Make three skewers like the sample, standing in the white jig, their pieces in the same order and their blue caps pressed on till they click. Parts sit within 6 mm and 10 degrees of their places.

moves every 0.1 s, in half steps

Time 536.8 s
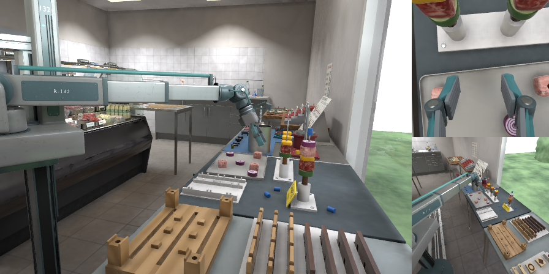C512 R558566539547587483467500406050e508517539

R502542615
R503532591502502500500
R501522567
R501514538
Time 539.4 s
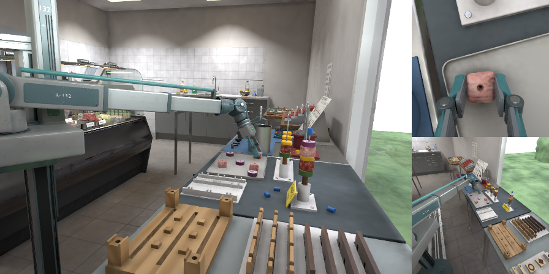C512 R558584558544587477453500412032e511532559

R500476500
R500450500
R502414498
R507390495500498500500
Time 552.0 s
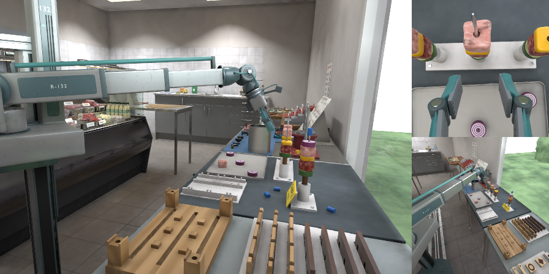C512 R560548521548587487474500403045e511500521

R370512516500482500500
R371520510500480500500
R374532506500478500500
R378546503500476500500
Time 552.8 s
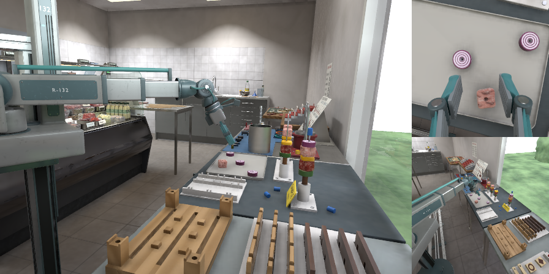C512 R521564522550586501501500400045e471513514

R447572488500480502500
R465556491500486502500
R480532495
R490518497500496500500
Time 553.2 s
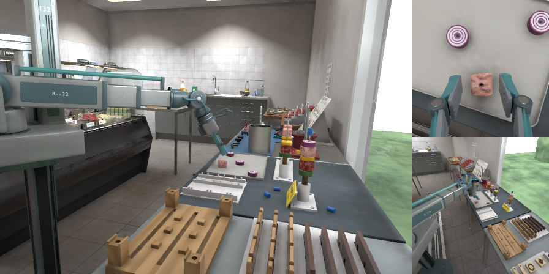C512 R516572521550587504509500400045e464522510

hold
hold
hold
R500514502
R500530502500502500500
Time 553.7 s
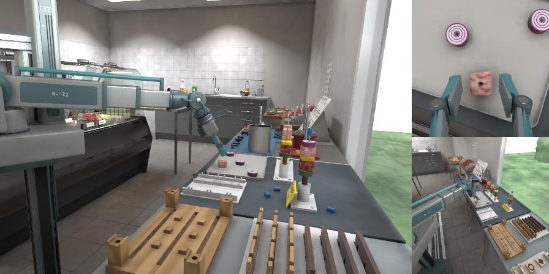C512 R515573521550587505509500400045e463523510

R500544500500504500500
R500548500500506500500
R500544500
R500536500500504500500
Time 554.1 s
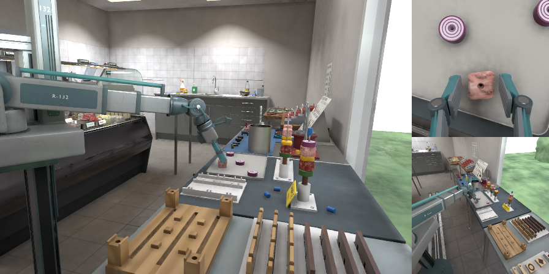C512 R515581521550586504507500400045e463529510

R500524500
R500512500
hold
R500500500500500500482
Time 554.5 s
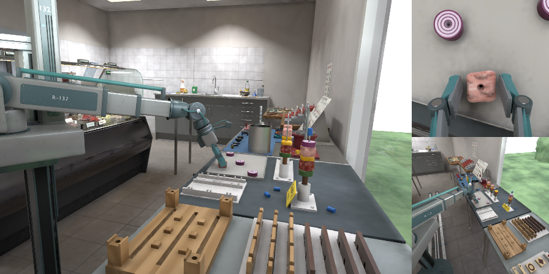C512 R515584521550587503506500400045e464531511

R500500500
hold
hold
hold
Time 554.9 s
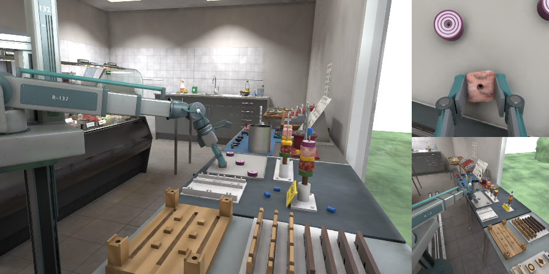C512 R515584521550586503506500400033e464531511

hold
hold
hold
R500478500
R502450498500502500500
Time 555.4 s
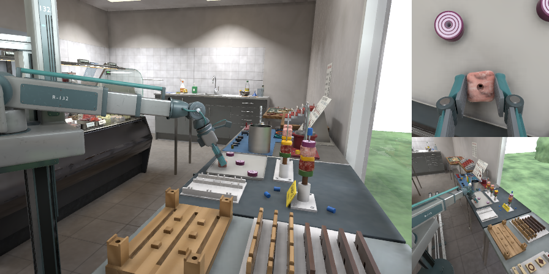C512 R515583521550587503506500400032e464531511

R509416493500504500500
R518394486500508500500
R532382476500514500500
R543378468500518500500
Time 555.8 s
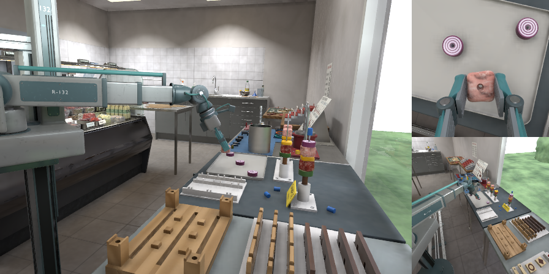C512 R519565518550587500501500400032e466518510

R549378465500522500500
R554378463500522500500
R554378461500524500500
R554380459500524500500
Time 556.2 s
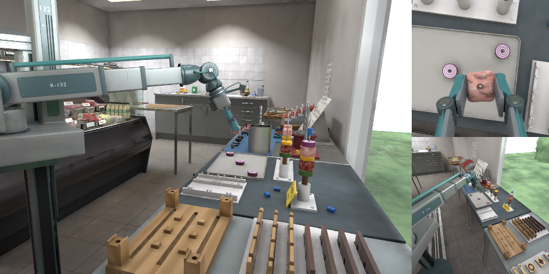C512 R527545512549587494488500401032e474500508

R558384460500524500500
R566390459500522500500
R583410453498518500500
R602436450498516500500
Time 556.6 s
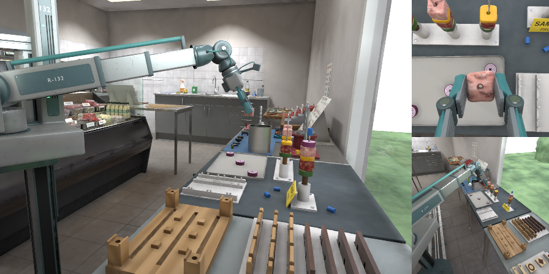C512 R537529506548587489477500403032e486484506

R616466450
R624488451500508498500
R622504455
R613514459500504498500
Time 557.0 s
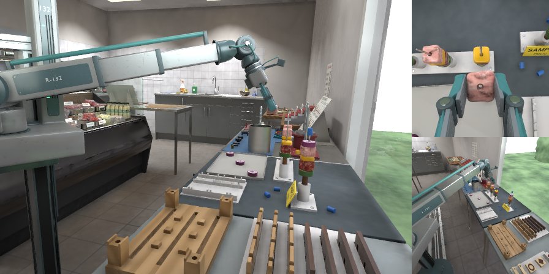C512 R559525497548587486472500404032e505480501

R591516469500502500500
R568514477
R540510488
hold
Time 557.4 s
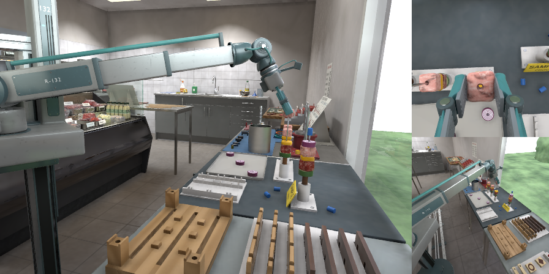C512 R570527493547587486471500404032e518482497

hold
hold
hold
R500514500
R500528500
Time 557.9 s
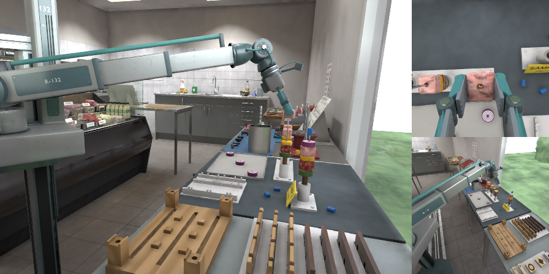C512 R570528493548587486471500404032e519483497

R498544500
R498554500
R498572500
R500586500
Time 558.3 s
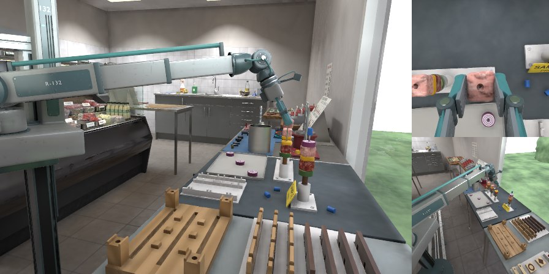C512 R570538493548587486471500404032e519490497

R500582500
R500566502500500500513
R500538502
hold
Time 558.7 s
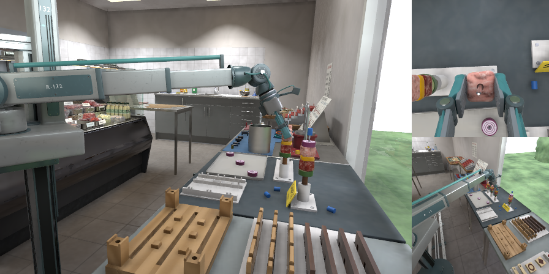C512 R570548493548587486471500404032e518501497

hold
hold
hold
hold
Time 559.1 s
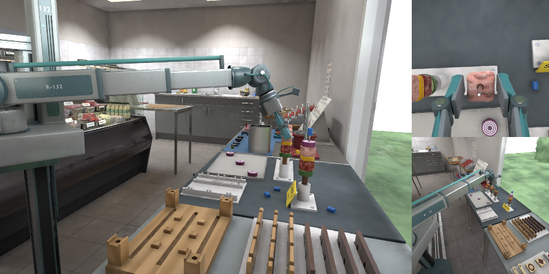C512 R570549493548587486471500404044e518501497

hold
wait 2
R475498507
R447494515
R409490528
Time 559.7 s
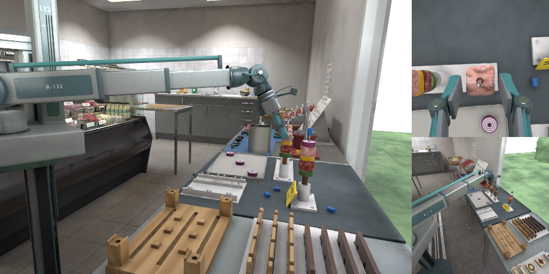C512 R567548494548587486471500404045e515501498

R387488541500498500500
R384500560500494500500
R393516582500486500500
R412534605500480500500
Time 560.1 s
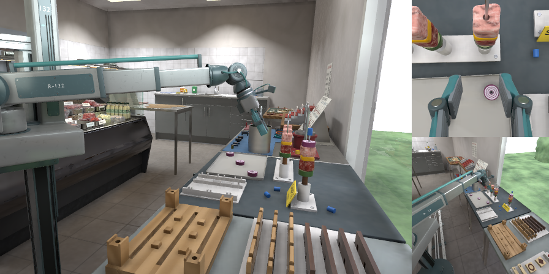C512 R549548503548587487474500403045e497501505

R429546617500476500500
R440552625500474500500
R445554630500472500500
R451556632500470500500
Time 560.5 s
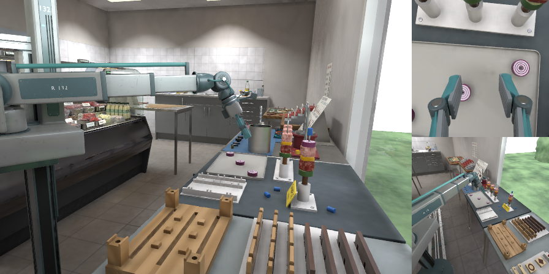C512 R538556523550586494488500401045e486508518

R455556633502470500500
R461556634502468500500
R465556632502468502500
R471554631500468500500
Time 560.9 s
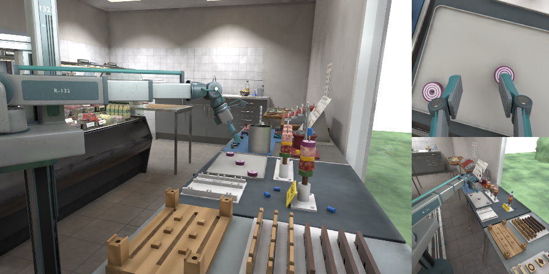C512 R531565545550586503506500400045e480516533

R476552624500470500500
R484542601500476500500
R487532575500482500500
R492518543
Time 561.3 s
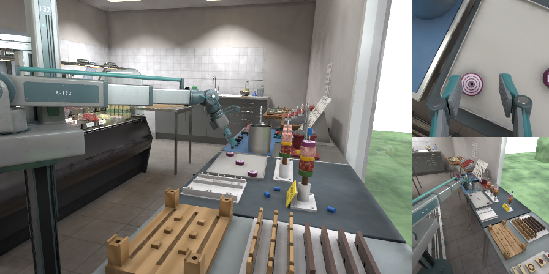C512 R528573563549586510520499402045e478522545

R495508520502494500500
R499502506
hold
hold
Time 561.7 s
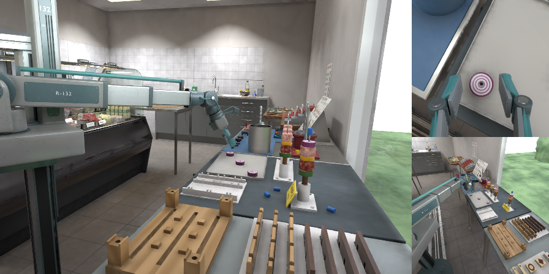C512 R527574566549586512523500403045e478523547

R500514500500500500505
R500530500
R500544500
R500550500
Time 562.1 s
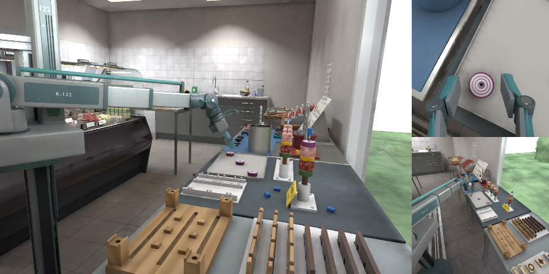C512 R527577566549586512523500403049e478527547

R500546500
R500536500
R500524500
hold
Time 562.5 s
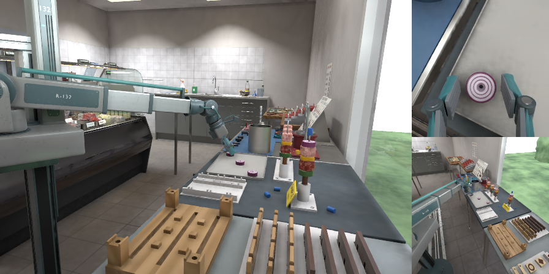C512 R527584566549586512523500403050e478532547

hold
R500500500500500500483
hold
hold
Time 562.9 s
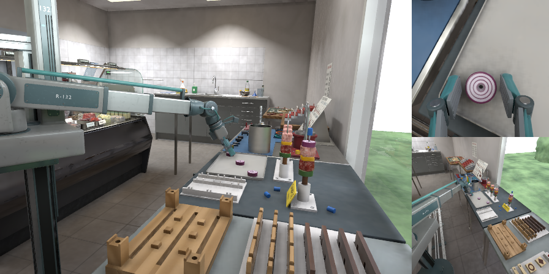C512 R527585566549586512523500403042e478533547

hold
hold
hold
hold
hold
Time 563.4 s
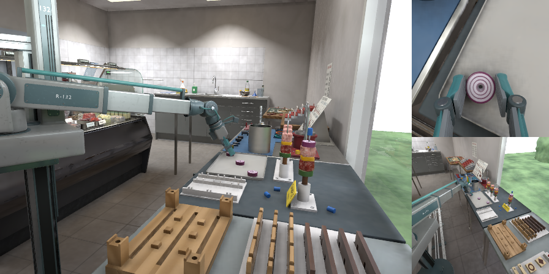C512 R527585566549586512523500403035e478533547

R500476500
R502450498
R509416493500506500500
R520394489500512500500
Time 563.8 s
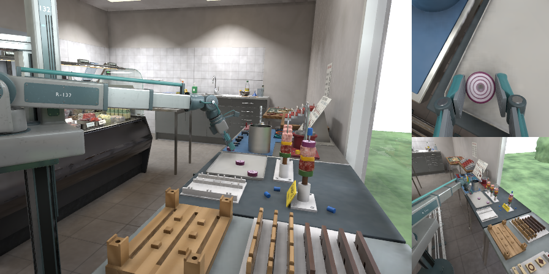C512 R528578566549586511522500402035e478527547

R535382481500522500500
R548378475500528500500
R555378469500532500500
R559378466500534500500
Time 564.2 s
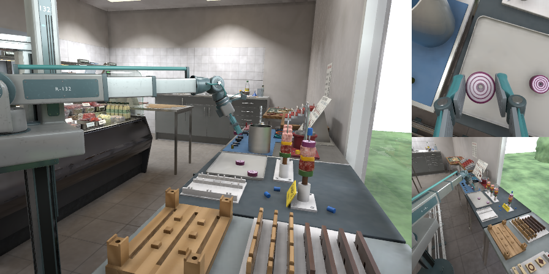C512 R536556561550587503506500400035e484510547

R559378466500534500500
R559378466500534500500
R563382467500534500500
R570390463500532500500
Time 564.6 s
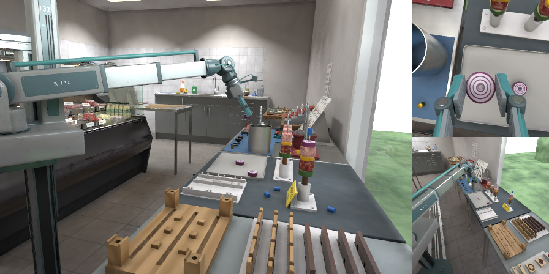C512 R544538556550587495489501401035e494492547

R587412460498528500500
R605436456498524500500
R620466454500518500500
R626488453500512500500
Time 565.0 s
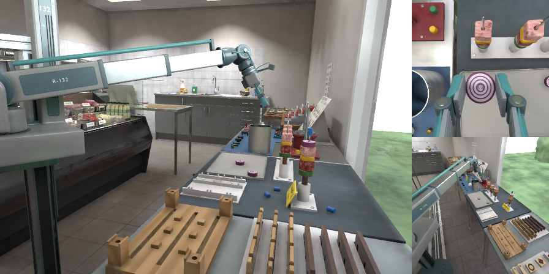C512 R563526548548587487474500404035e511481546

R624504455
R615514462500504500500
R593516469
R570514478
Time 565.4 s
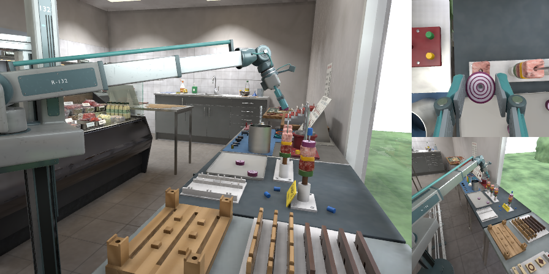C512 R581527542547587486471500404035e530482541

R540510488
hold
hold
hold
hold
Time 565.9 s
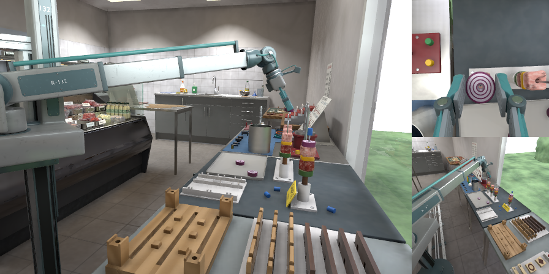C512 R585528541548587486471500404035e534483540

R500512500
R502524500
R502534500
R502538498
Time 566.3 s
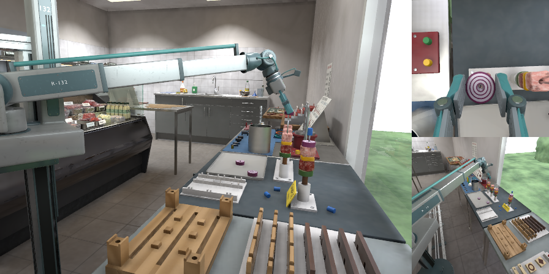C512 R585532541547587486471500404035e535486540

R500544500
R500552500
R500552500
R500544500500500500513
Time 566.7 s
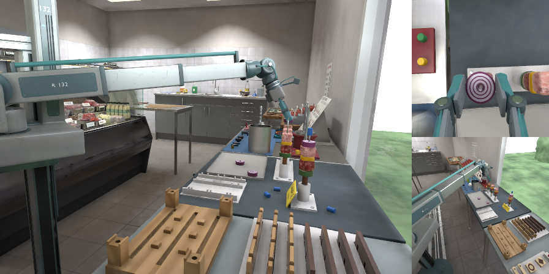C512 R585541541547587486471500404035e535493540

R500526500
hold
hold
hold
hold
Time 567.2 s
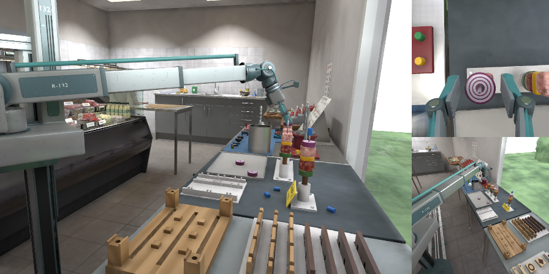C512 R585543541548587486471500404049e535496540

R479498505
R454498510
R422510511
R402526504
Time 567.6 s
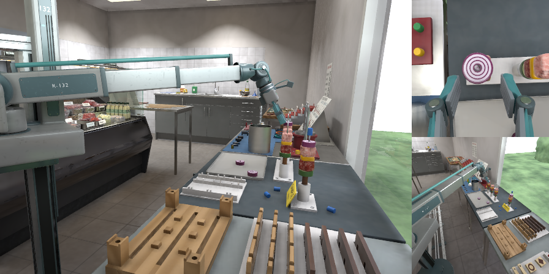C512 R577543542548587486471500404049e529496541

R394548493
R396566481
R397576473
R399580470
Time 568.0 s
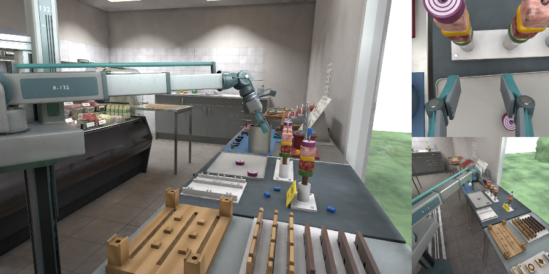C512 R562552540548587486471500404049e511504538

R399582470
R401580472
R405576472
R413568475
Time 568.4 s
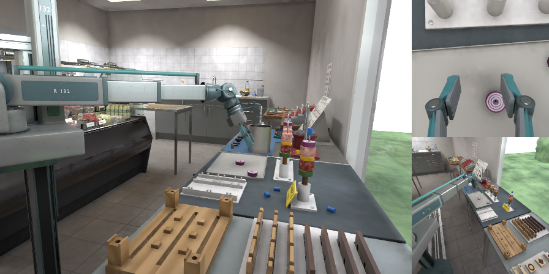C512 R543567535548587486471500404049e495516533

R430556478
R450540485
R471524490
R486512496
